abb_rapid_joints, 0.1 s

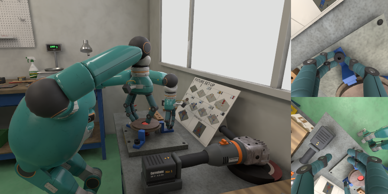R joints 131 105 -71 112 -64 110 76, 405 -367 221, 0 0 -100, -82 57 0, 37, tips 0 -28 145, 12 27 146, -12 27 146. L joints 128 22 -79 59 -82 91 -51, 565 -82 63, 0 0 -100, -43 -90 0, 18, tips 0 20 144, 12 -20 148, -12 -11 145. Torso joints 340. Base. Camera 380 -960 455, 7 96 -26, 100 -7 -1
T_ROB_R: MoveAbsJ [131.2,105.0,-70.5,111.9,-64.0,109.6,76.3], vmax, fine, tool0;
T_ROB_R: g_MoveTo 37.5;
T_ROB_R: Set_thumb [0.0,-27.6,145.3];
T_ROB_R: Set_index [11.5,26.9,146.1];
T_ROB_R: Set_middle [-11.5,26.9,146.3];
T_ROB_L: MoveAbsJ [127.9,22.5,-78.8,59.3,-81.6,91.4,-51.2], vmax, fine, tool0;
T_ROB_L: g_MoveTo 18.2;
T_ROB_L: Set_thumb [0.0,20.0,144.5];
T_ROB_L: Set_index [11.5,-19.7,148.3];
T_ROB_L: Set_middle [-11.5,-11.0,145.5];
Set_torso [340.5];
Set_base [0.0,0.0,0.0];

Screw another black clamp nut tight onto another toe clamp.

T_ROB_R: MoveAbsJ [131.1,105.0,-70.5,111.8,-64.1,109.6,76.2], vmax, fine, tool0;
T_ROB_R: g_MoveTo 37.3;
T_ROB_R: Set_thumb [0.0,-27.0,145.4];
T_ROB_R: Set_index [11.5,26.8,145.9];
T_ROB_R: Set_middle [-11.5,26.2,145.9];
T_ROB_L: MoveAbsJ [128.0,21.9,-78.8,57.8,-81.6,91.5,-52.0], vmax, fine, tool0;
T_ROB_L: g_MoveTo 22.8;
T_ROB_L: Set_thumb [0.0,23.0,144.5];
T_ROB_L: Set_index [11.5,-21.9,147.9];
T_ROB_L: Set_middle [-11.5,-13.0,144.5];
Set_base [-0.2,-0.1,0.0];
